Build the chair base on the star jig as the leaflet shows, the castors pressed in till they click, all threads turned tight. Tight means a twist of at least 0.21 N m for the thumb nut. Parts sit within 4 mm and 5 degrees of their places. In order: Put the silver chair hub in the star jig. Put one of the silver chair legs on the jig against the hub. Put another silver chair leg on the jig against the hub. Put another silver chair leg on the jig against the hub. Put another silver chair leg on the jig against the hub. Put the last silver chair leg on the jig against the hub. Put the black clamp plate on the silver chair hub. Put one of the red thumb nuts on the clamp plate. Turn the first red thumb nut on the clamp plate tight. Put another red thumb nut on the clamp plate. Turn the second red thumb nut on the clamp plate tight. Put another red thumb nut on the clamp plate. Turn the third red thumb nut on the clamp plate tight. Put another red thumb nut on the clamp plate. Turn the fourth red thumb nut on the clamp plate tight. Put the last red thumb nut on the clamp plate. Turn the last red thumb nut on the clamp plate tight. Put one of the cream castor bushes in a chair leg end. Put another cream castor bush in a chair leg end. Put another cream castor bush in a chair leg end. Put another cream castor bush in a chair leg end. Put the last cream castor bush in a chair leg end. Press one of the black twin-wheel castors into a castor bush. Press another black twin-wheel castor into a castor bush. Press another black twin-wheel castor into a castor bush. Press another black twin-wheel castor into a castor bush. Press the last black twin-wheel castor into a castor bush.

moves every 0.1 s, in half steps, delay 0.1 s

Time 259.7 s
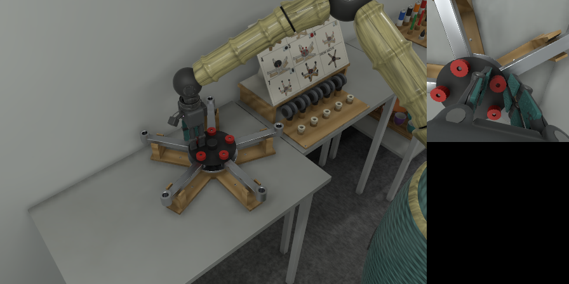C545 R475731482501600500437500578037e582621495

R500500500498390500500
R500500500500394500500e512542536
R500500498500394500500
R500500498500394500500
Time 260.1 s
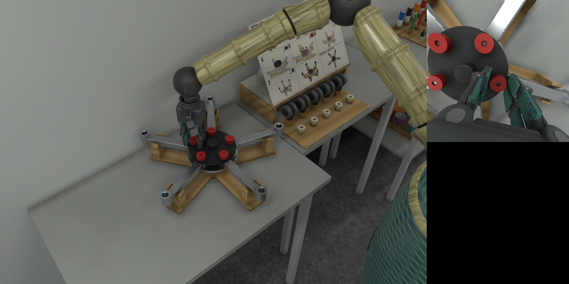C545 R475731482501600500401501516037e585628501

R500500500500398500500e507534525
R500500498500418500500
R500500500500446500479
R500500498500472500500
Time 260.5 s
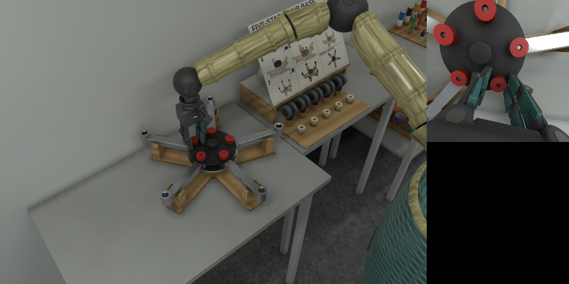C545 R475731482501600500416501446037e586635506

R500500498500490500500
hold
R500500500500502500500
R500500500500528500500e498498498
